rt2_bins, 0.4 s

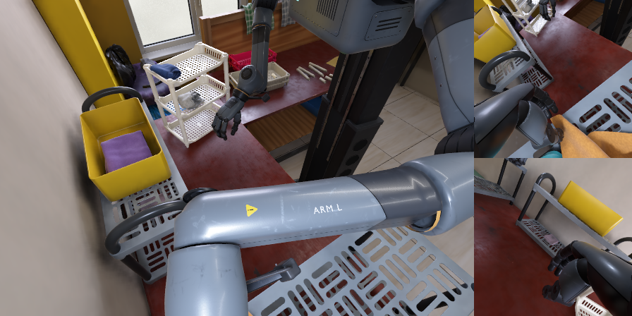R 334 -103 136, 17 12 -98, 90 37 20, 29, tips 17 24 124, 26 69 125, 6 69 125, -15 69 121. L 501 467 281, -9 43 -90, -15 88 44, 29, tips 17 -23 123, 26 -69 124, 6 -68 124, -14 -68 121. Base. Camera 500 534 743, -19 -63 -75, -94 33 -3

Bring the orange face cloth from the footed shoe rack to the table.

0 128 128 128 128 128 128 179 128 128 128 128 128 128 128 128 128 128 128 128 128 126 130 121 126 128 199 129 126 127 128 128 128 128 129 128 128 131 128 128 128 128
